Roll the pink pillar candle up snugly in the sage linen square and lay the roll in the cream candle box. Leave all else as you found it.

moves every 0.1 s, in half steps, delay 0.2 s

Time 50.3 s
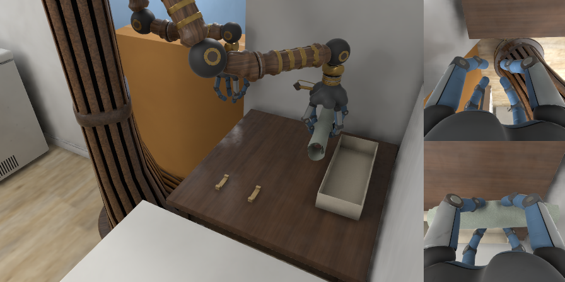C536 R591671500501600501595499530064t500459679i539494678m495542679r456507678e490591473 L513679581500600500523500403044t500532679i532500679m500468679r467500679e417606624

R528496417e531470465
R528494415e533470471
R528494419500502500500e534468475
R526496421e536468476
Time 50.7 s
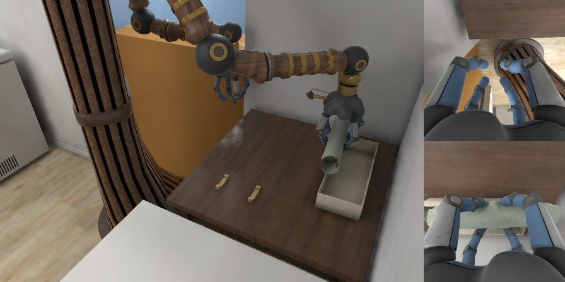C536 R598671481500600501596500529064t500459679i539494678m495542679r456507678e495585466 L513679581500600500523500403044t500532679i532500679m500468679r467500679e417606624

R525500427498502498500e534470480
R515510450
R506518477
R499514494
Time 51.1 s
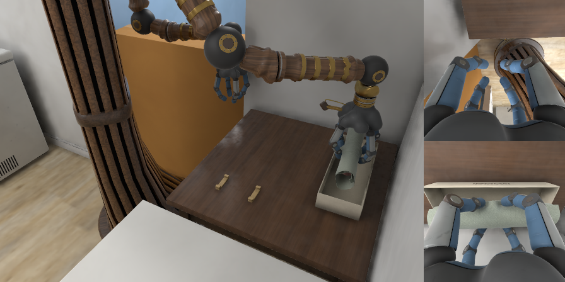C536 R605672464500600501596500528064t500459679i539494678m495542679r456507678e501579461 L513679581500600500523500403044t500532679i532500679m500468679r467500679e417606624

R498500500
R496494502
hold
hold
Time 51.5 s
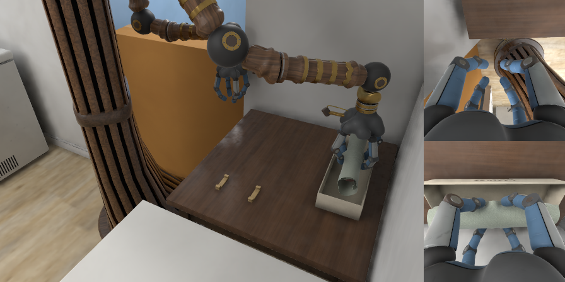C536 R605675463500600501596499528064t500459679i539494678m495542679r456507678e503578461 L513679581500600500523500403044t500532679i532500679m500468679r467500679e417606624

hold
R496512500
R494530501
R494542503
R496542502
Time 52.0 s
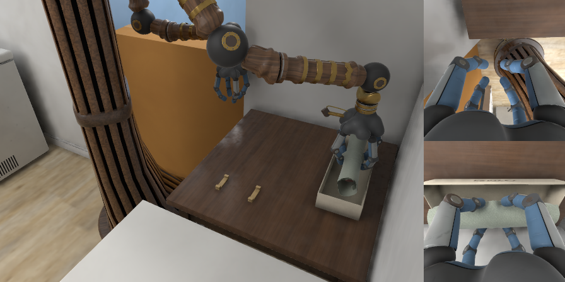C536 R605676463500600500596499528064t500459679i539494678m495542679r456507678e503578462 L513679581500600500523500403044t500532679i532500679m500468679r467500679e417606624

R498532500
R498522500
R496518500
R496514502
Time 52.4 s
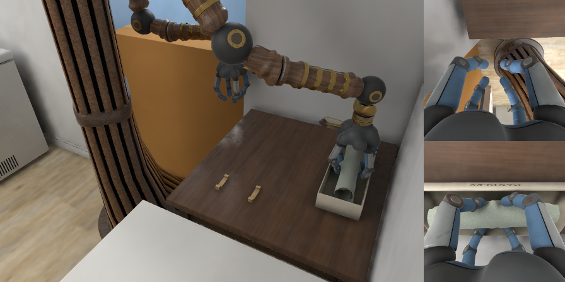C536 R605686463500600501596500528064t500459679i539494678m495542679r456507678e507578465 L513679581500600500523500403044t500532679i532500679m500468679r467500679e417606624

R496504502
R496498502
hold
hold
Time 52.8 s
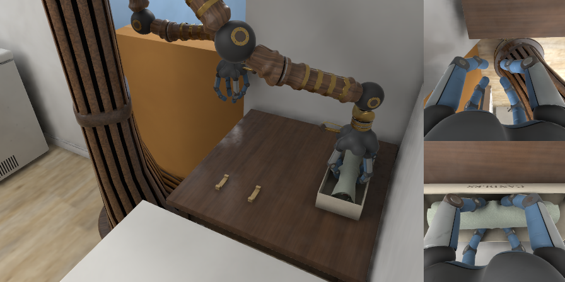C536 R605690463500600500596500528064t500459679i539494678m495542679r456507678e508577467 L513679581500600500523500403044t500532679i532500679m500468679r467500679e417606624

hold
hold
hold
R496496502
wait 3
R496496502t500510496i488504495m504486495r513496496
Rt500503498i496504498m504493497r507496498
Rt500496499i505504500m504502499r499496500
Rt500493500i508504501m504505500r496496501
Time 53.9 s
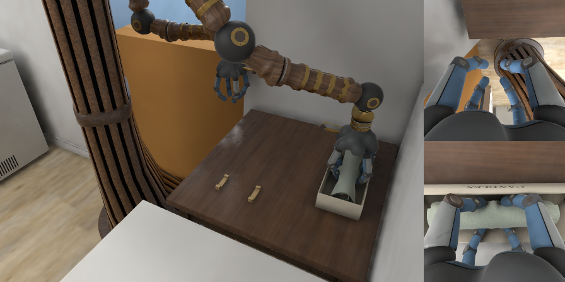C536 R605690463500600500596499528064t500459679i539494678m495542679r456507678e508577467 L513679581500600500523500403044t500532679i532500679m500468679r467500679e417606624

Ri509505501m505506501r496495501
Rt500496500i507505500m505504500r497494500
Rt500499500i505505500r498494500
R498494502r498495500
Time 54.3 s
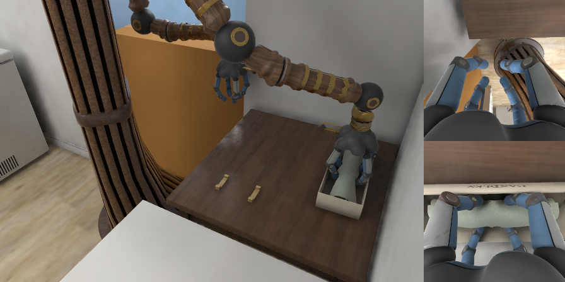C536 R605690463501600500596499528076t500452679i547498679m499548679r453503679e508577467 L513679581500600500523500403044t500532679i532500679m500468679r467500679e417606624

R498492502i498500500m499498500r502499500
R498488500t500505499i491499498m499491498r509501498
R496482500t500509498i485499496m499485496r515501496
R494474501t500511497i484500495m500484495r516501495
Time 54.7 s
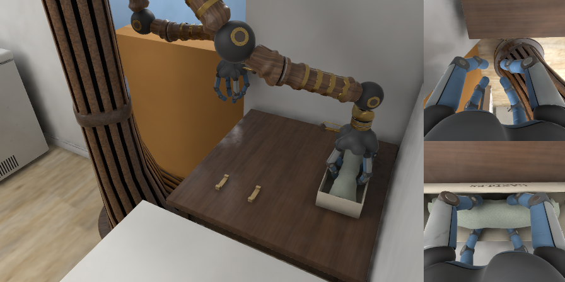C536 R605689463501600500596499528078t500451679i549500679m501549679r451499679e508577467 L513679581500600500523500403044t500532679i532500679m500468679r467500679e417606624

R496462500t500507497i489501496m501489496r511499496
R498444500t500498500i501502500m501501500r499498500e490494479
R494430503t500488502i514501503m500515503r485499503
R488422505t500487503i518500504m500518504r482500504
